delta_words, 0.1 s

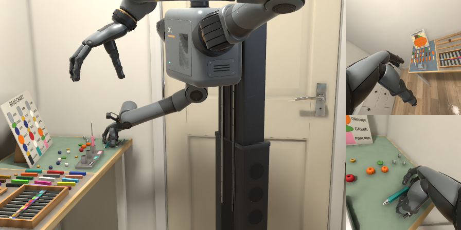R -317 641 2075, -27 95 -14, -42 2 91, 21, tips 17 20 107, 26 72 109, 6 44 75, -13 40 67. L -192 168 1155, -6 100 -1, 92 6 38, 96, tips 17 13 122, 29 -106 123, 6 -107 125, -18 -107 121. Base. Camera 639, -1 23 97, 100 2 0

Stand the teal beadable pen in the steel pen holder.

R down 1 tipaway 0 close 4t500504501i500496500m500500499r500500500 L right 0 B500500500
